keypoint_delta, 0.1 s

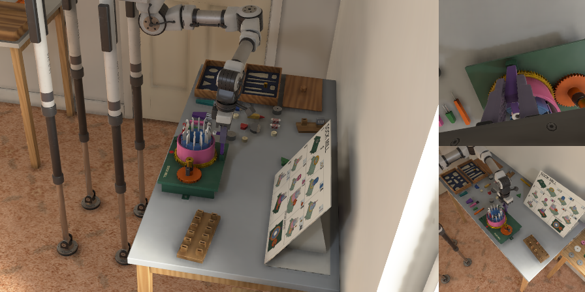R 74 1131 1582, -2 100 -1, -15 -1 -99, 15. Base. Camera 1272, 3 59 80, 100 -5 0

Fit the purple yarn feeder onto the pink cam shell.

R500500500501500514497500488 B500500500
